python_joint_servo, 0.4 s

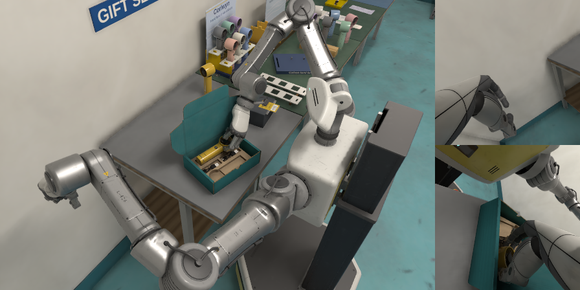R joints 127 56 -113 130 -50 15 112, 386 39 54, 47 23 -85, -57 82 -9, 44, tips 14 21 134, 26 80 135, 7 83 135, -11 47 61. L joints 81 107 -62 100 101 -69 16, 561 588 172, 0 0 -100, -100 0 0, 6, tips 17 -35 123, 18 -67 124, 7 -47 80, -11 -44 71. Torso joints 445. Base. Camera -93 815 963, 39 -58 -71, -83 -56 0
right.servo_j([2.208, 0.980, -1.965, 2.271, -0.867, 0.269, 1.956])
right.gripper.move(0.044)
right.move_thumb(0.014, 0.021, 0.134)
right.move_index(0.026, 0.080, 0.135)
right.move_middle(0.007, 0.083, 0.135)
right.move_ring(-0.011, 0.047, 0.061)
left.servo_j([1.411, 1.870, -1.081, 1.744, 1.763, -1.201, 0.277])
left.gripper.move(0.006)
left.move_thumb(0.017, -0.035, 0.123)
left.move_index(0.018, -0.067, 0.124)
left.move_middle(0.007, -0.047, 0.080)
left.move_ring(-0.011, -0.044, 0.071)
torso.move(0.445)
base.move(0.000, 0.000, 0.000)

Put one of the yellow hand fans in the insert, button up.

right.servo_j([2.207, 0.977, -1.972, 2.274, -0.874, 0.259, 1.959])
right.gripper.move(0.029)
right.move_thumb(0.010, 0.041, 0.129)
right.move_index(0.025, 0.072, 0.134)
right.move_middle(0.007, 0.071, 0.131)
left.move_index(0.018, -0.066, 0.124)
left.move_ring(-0.011, -0.044, 0.072)
